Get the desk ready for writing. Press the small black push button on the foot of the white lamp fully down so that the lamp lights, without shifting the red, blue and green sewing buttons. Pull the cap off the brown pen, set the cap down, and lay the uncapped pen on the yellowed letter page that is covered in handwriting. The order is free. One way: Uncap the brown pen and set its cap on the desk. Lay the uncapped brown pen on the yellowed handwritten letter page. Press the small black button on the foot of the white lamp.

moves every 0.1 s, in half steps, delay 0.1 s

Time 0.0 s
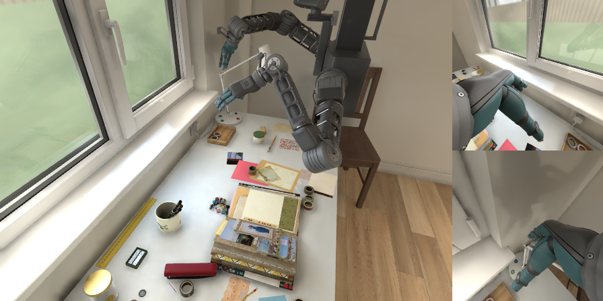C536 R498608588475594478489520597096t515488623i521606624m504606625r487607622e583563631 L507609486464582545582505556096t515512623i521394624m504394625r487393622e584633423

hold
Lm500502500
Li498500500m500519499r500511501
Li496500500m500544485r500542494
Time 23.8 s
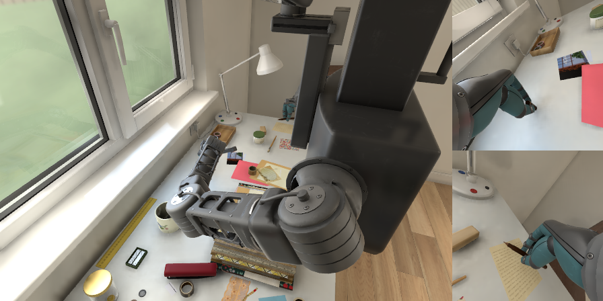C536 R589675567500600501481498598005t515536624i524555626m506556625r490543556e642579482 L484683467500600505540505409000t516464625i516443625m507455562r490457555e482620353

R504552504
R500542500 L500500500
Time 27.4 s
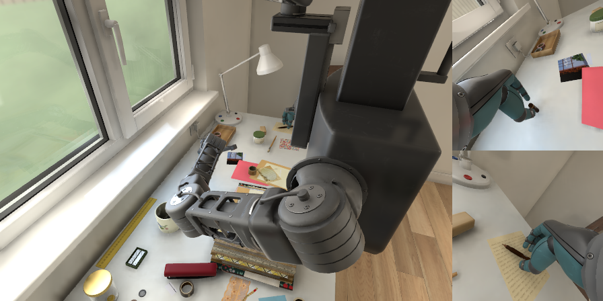C536 R591685569500600505483495598030t515524624i524569625m506570625r490540565e639583485 L484679467500600505540505409019t515476624i515429625m507455564r490459559e482619353

R502448500 L504426502518498509500t500510500m500501508r500500505
R500462500 L506416504526498513500r500500504e475490475
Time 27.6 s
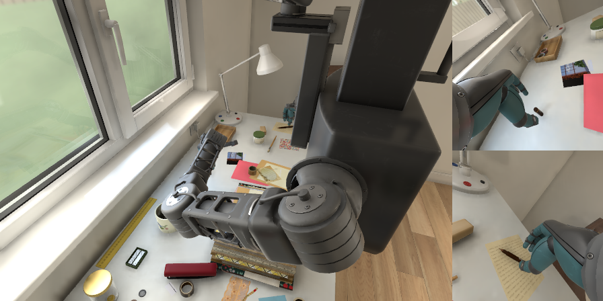C536 R591679569500600505484495599030t515524624i524569626m506570625r490540566e640581483 L485672468498600509540510409037t515489624i515417626m507457569r490460563e480618352

R500480498 L504414504530500515500m499499504e477490475
L504420506528500515500e485496480
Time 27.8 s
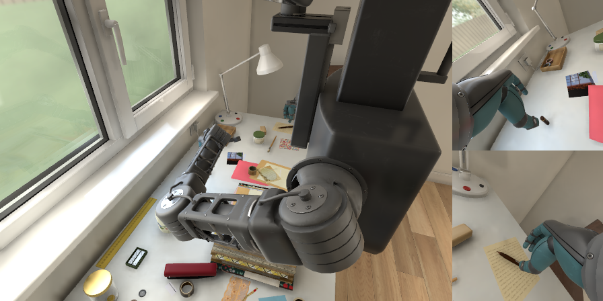C536 R592676569500600505484495599030t515524624i524569626m506570625r490540566e642579482 L485662469492598520540521411039t515491624i515416626m507457573r490460565e478617349

L504440506522500511500m500500501e490500486
L504462504516500506500e494502490
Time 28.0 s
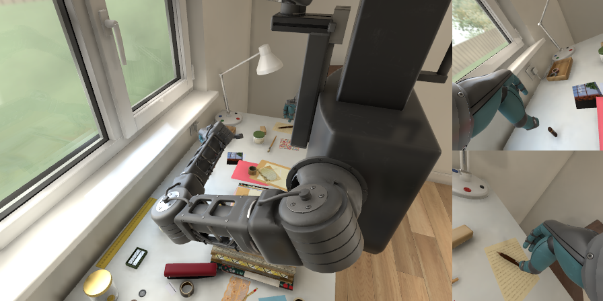C536 R591675568500600505484495599030t515524624i524569626m506570625r490540566e642578482 L485654470487595529538532413040t515491624i515416625m506457574r490460566e476616347

L502480502
hold
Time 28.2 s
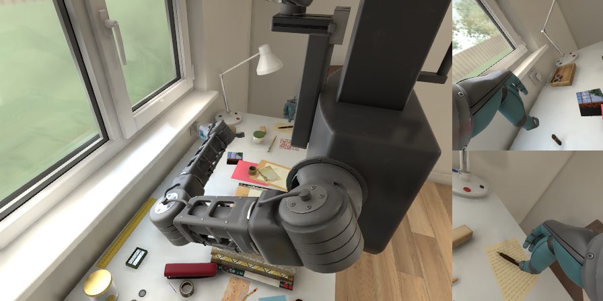C536 R592675569500600505484495599030t515524624i524569626m506570625r490540566e642578482 L485650470485593534538537415040t515491624i515416625m506457574r490460566e475616346

hold
hold
Rt504502500i500504500
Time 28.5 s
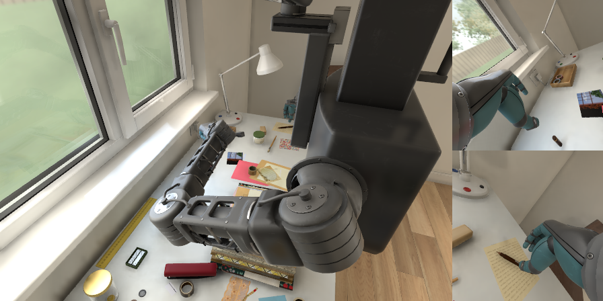C536 R592675569500600505484495599030t515524624i524569626m506570625r490540566e642578482 L485650470485593534538537415040t515491624i515416625m506457574r490460566e475616345

Rt528515497i502523500m501513503r500499507
Rt547535485i502546493m500541502r499508533 L500500500502500500500
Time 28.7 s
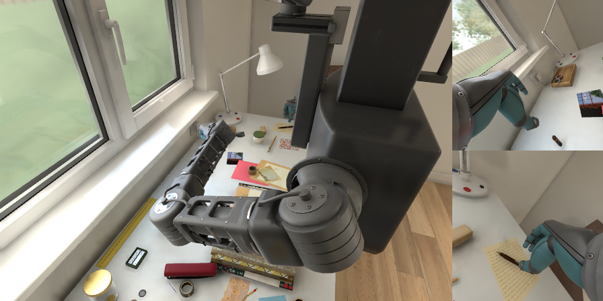C536 R592675569500600505484495599031t518526624i524572626m506570625r490540566e642578482 L485650470485593534538537415040t515491624i515416625m506457574r490460566e475616345

Rt546552469i502562475m499560493r495549553
Rt519559457i501547474m498565475r494593531
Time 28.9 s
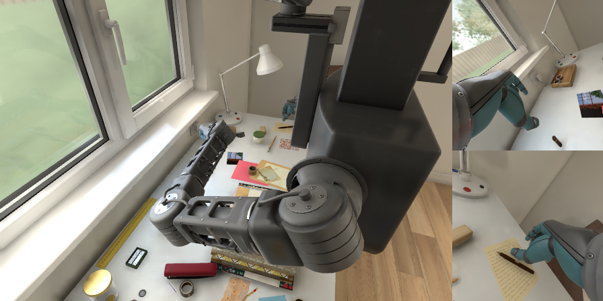C536 R592675569500600505484495599037t544538622i526594626m507586629r489539578e642578482 L485650470485593534538537415040t515491624i515416625m506457574r490460566e475617345

Rt492549462i500523483r494591499 L500500500
Rt488527479i500509491
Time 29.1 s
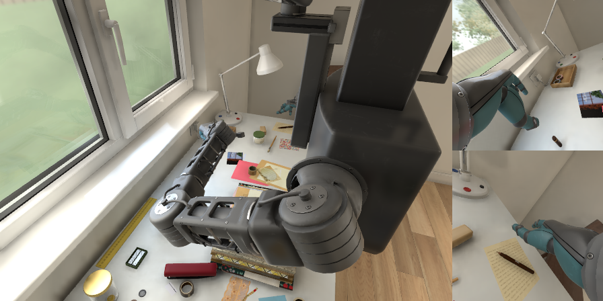C536 R592675568500600505484495599042t571576595i526633607m505632620r487588621e642578482 L485650470485593534538538415040t515491624i515416625m506457574r490460566e475617345

Rt493508495i499500500m499504496
Rt498492507i493479517m499478515r500495504
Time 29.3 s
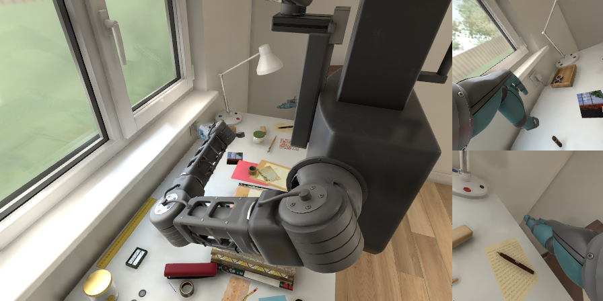C536 R592675569500600505484495599029t561601575i526640601m505650605r483637605e642578482 L485650470485593534538538415040t515491624i515416625m506457574r490460566e475617345

Rt494478513i490446529m499430519r502457518
Rt482465511i493419521m501402486r505413500
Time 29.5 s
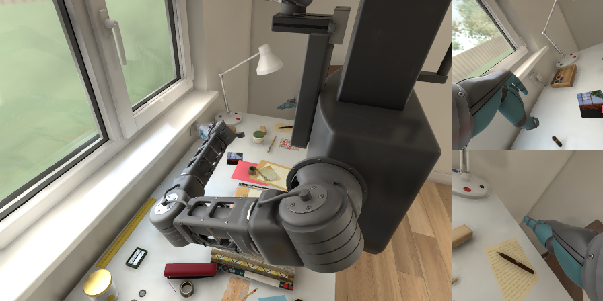C536 R592675569500600505484495599026t560600578i524635605m504646609r483639604e642578482 L485650470485593534538538415040t515491624i515416625m506457574r490460566e475617345

Rt466459501i498430507m502422457r506414462
Rt463457496i501464498m502465457r505450447
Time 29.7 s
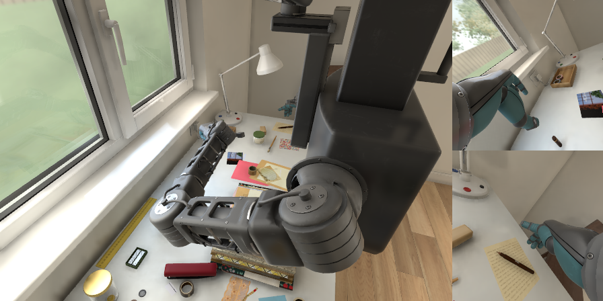C536 R592675569500600505484495599000t557589585i516574629m504561611r486570615e642578482 L485650470485593534538538415040t515491624i515416625m506457574r490460566e475617345

Rt468458496i500489498r502487464
Rt472459492i499495499
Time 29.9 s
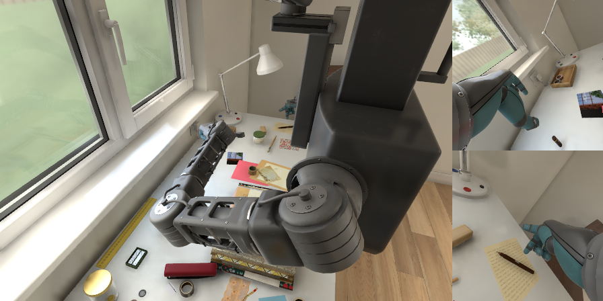C536 R592675568500600505484495599000t551587591i516558627m506544581r490541573e642578482 L485650470485593534538538415040t515491624i515416625m506457574r490460566e475617345

Rt473458490m500499498r500499496
R498488502t473458490i499494499m500499498
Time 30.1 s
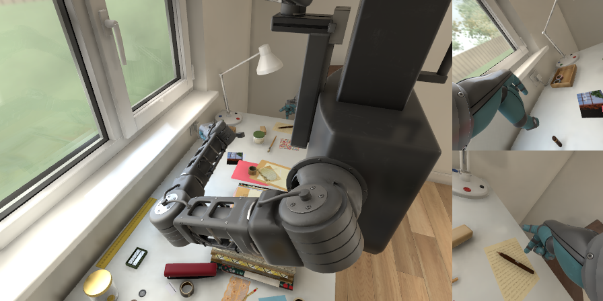C536 R592675569500600505484495599000t552587591i515561628m506544579r490540567e642578482 L485650470485593534538538415040t515491624i515416625m506457574r490460566e475617345

R494468504500500498500t474458490i498494498m500499498r500500499
R474464515502500496500t476459491m500500498e496498506
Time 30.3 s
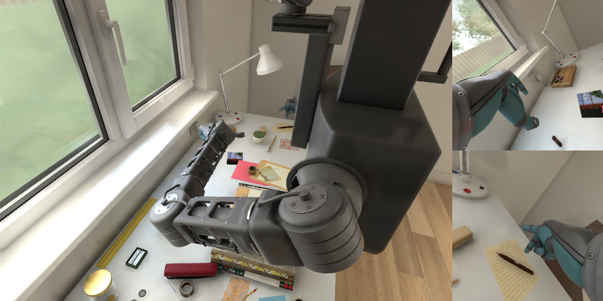C536 R591673569500600505484495599000t552587591i515561628m506543577r490540566e642578482 L485650470485593534538538415040t515491624i515416625m506457574r490460566e475617345

R439476534504502494500i497495498e467510531
R411496543508506492500t487455483i497498499m500501498e440518552
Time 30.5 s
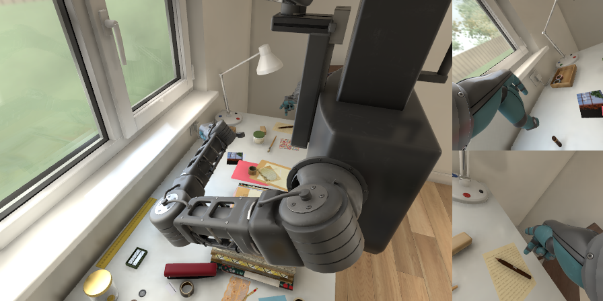C536 R588670571501600506484494598000t535588593i516554626m506543576r490540566e642577482 L486650470485593534538538415040t515491624i515416625m506457574r490460566e475617345

R401514545512508490500t491468494i497498499
R403522541516510490500t494489498i497499499
